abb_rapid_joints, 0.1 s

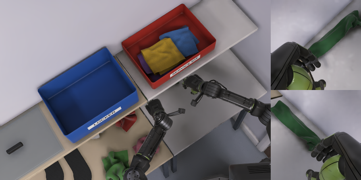R joints 43 29 -40 92 28 -69 29, 600 -166 90, 10 3 -99, 98 15 11, 27, tips 15 26 124, 21 68 125, 4 68 126, -12 69 122, -27 70 109. L joints 75 22 -91 83 39 -58 66, 603 28 89, 10 -4 -99, -98 19 -10, 27, tips 15 -25 125, 21 -68 126, 4 -68 125, -13 -69 121, -27 -70 109. Torso joints 418. Base. Camera 49 321 1932, 36 -13 -92, -55 -83 -10
T_ROB_R: MoveAbsJ [42.6,29.1,-40.2,91.7,28.3,-69.2,29.4], vmax, fine, tool0;
T_ROB_R: g_MoveTo 27.4;
T_ROB_R: Set_thumb [15.2,25.6,124.2];
T_ROB_R: Set_index [21.3,68.2,125.5];
T_ROB_R: Set_middle [3.9,68.0,125.8];
T_ROB_R: Set_ring [-12.3,68.8,121.5];
T_ROB_R: Set_little [-27.1,70.4,108.8];
T_ROB_L: MoveAbsJ [74.9,21.7,-90.6,83.1,38.7,-57.9,65.5], vmax, fine, tool0;
T_ROB_L: g_MoveTo 27.4;
T_ROB_L: Set_thumb [15.3,-25.3,124.7];
T_ROB_L: Set_index [21.0,-67.6,125.7];
T_ROB_L: Set_middle [4.0,-67.7,125.4];
T_ROB_L: Set_ring [-12.9,-68.6,121.3];
T_ROB_L: Set_little [-27.3,-70.1,108.8];
Set_torso [417.7];
Set_base [0.0,0.0,0.0];

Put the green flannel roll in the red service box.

T_ROB_R: MoveAbsJ [42.9,28.7,-40.3,90.5,28.5,-68.7,29.0], vmax, fine, tool0;
T_ROB_R: g_MoveTo 28.0;
T_ROB_R: Set_thumb [14.9,24.9,124.5];
T_ROB_R: Set_index [21.4,68.0,125.4];
T_ROB_R: Set_middle [4.0,68.3,125.3];
T_ROB_R: Set_little [-27.1,70.5,108.8];
T_ROB_L: MoveAbsJ [74.8,21.2,-90.7,81.8,39.1,-57.3,64.9], vmax, fine, tool0;
T_ROB_L: g_MoveTo 27.3;
T_ROB_L: Set_thumb [15.3,-25.4,124.7];
T_ROB_L: Set_index [20.7,-68.0,125.8];
T_ROB_L: Set_middle [4.2,-68.5,125.4];
T_ROB_L: Set_little [-27.3,-70.2,108.8];
Set_base [18.2,0.0,0.0];
